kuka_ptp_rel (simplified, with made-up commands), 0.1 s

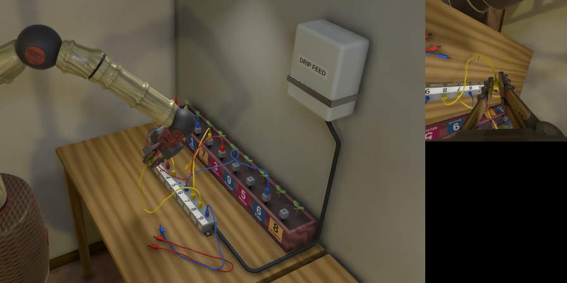R joints 13 14 40 75 30 76 -57, 568 11 233, -22 54 -81, -42 70 58, 13. Torso joints 261. Base. Camera 344 -1210 1141, 28 78 -56, 95 -31 3

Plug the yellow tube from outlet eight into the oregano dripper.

PTP_REL {A1 2.73, A2 1.26, A3 -0.75, A4 -0.61, A5 2.71, A6 0.81, A7 4.83}
GRIP(0.2)
